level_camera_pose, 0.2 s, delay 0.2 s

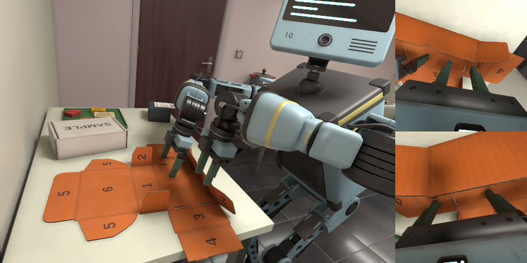R -36 417 677, -26 96 -10, 37 0 -93, 110. L 73 350 536, -19 98 -4, 42 4 -91, 44. Base. Camera 1253, 6 38 92, 99 -16 0
R491604419474596490537500407110 L518587384481598496542504409044 B500500500

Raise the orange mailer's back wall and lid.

R491610420477597490539500408110 L503582370487599497540502409044
